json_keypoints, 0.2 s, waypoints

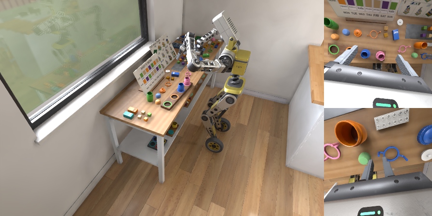R 392 -239 92, 1 0 -100, 0 -100 0, 26. L 427 199 341, 37 -7 -93, -17 -98 0, 110. Base. Camera -176 1770 1196, 34 -67 -66, -90 -44 -2
{"right": {"points": [391.6, -239.7, 211.7, 392.1, -216.0, 91.8, 392.3, -262.3, 91.6]}, "left": {"points": [382.6, 206.9, 452.2, 415.9, 134.8, 341.2, 438.6, 262.8, 341.0]}, "base": [0.0, 0.0, 0.000]}

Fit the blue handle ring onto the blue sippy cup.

{"right": {"points": [391.1, -240.0, 206.8, 391.8, -216.4, 86.9, 392.1, -262.6, 86.7]}, "left": {"points": [382.2, 206.1, 452.4, 415.8, 134.8, 341.0, 438.3, 262.8, 341.7]}, "base": [-0.1, 0.0, -0.001]}
